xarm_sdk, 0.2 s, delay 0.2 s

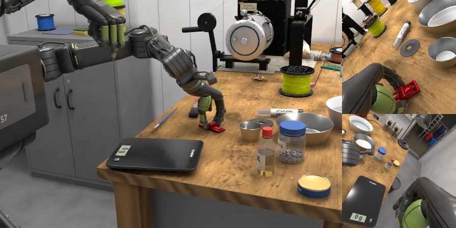R 426 -11 271, 0 0 -100, 100 0 0, 0, tips 21 44 80, 18 47 124, 6 44 74, -10 40 66, -22 39 60. L 566 269 16, 1 0 -100, -42 -91 -1, 25, tips 15 -27 124, 24 -67 125, 6 -67 125, -10 -40 62, -21 -40 56. Camera 947 -853 483, -39 86 -34, 92 40 -4
right.set_servo_cartesian([426.4, -10.9, 270.8, -179.9, 0.1, 89.9])
right.set_gripper_position(0)
right.move_thumb(21.0, 43.8, 80.4)
right.move_index(17.6, 46.8, 124.2)
right.move_middle(6.0, 43.7, 74.2)
right.move_ring(-10.1, 40.2, 65.8)
right.move_little(-22.2, 38.7, 59.9)
left.set_servo_cartesian([566.0, 268.6, 16.4, -179.7, -0.3, -24.6])
left.set_gripper_position(223)
left.move_thumb(15.0, -26.7, 124.2)
left.move_index(23.8, -67.0, 124.9)
left.move_middle(6.3, -66.9, 124.9)
left.move_ring(-9.9, -40.0, 62.0)
left.move_little(-20.9, -39.8, 55.7)

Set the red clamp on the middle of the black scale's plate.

right.set_servo_cartesian([427.3, -18.6, 268.8, -179.9, 0.0, 89.9])
right.move_thumb(21.0, 43.8, 80.3)
right.move_index(17.5, 48.3, 125.0)
right.move_middle(5.8, 43.1, 74.4)
right.move_ring(-10.2, 40.2, 65.7)
right.move_little(-21.8, 38.4, 60.7)
left.set_servo_cartesian([565.4, 267.0, 28.9, -179.7, -0.4, -24.6])
left.set_gripper_position(91)
left.move_thumb(16.0, -40.5, 120.7)
left.move_index(23.1, -61.1, 123.3)
left.move_middle(6.0, -60.5, 122.6)
left.move_ring(-9.8, -40.8, 57.3)
left.move_little(-21.3, -40.7, 52.4)
